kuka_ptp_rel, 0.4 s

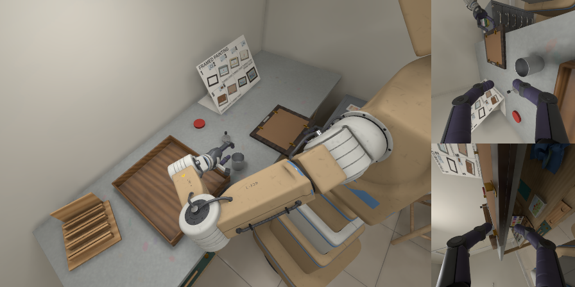R joints 11 41 -87 83 32 18 -133, 299 -126 12, 60 75 -28, -32 -10 -94, 40, tips 0 -28 146, 0 28 147. L joints 26 74 -46 95 -42 35 33, 357 310 171, 24 -81 -53, -14 51 -85, 33, tips 0 25 146, 0 -24 146. Torso joints 556. Base. Camera -63 590 872, 55 -29 -78, -54 -84 -7

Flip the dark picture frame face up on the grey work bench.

R: PTP_REL {A1 1.83, A2 -2.98, A3 0.57, A4 -2.43, A5 -1.74, A6 -1.03, A7 0.55}
R: GRIP(39.2)
L: GRIP(32.7)
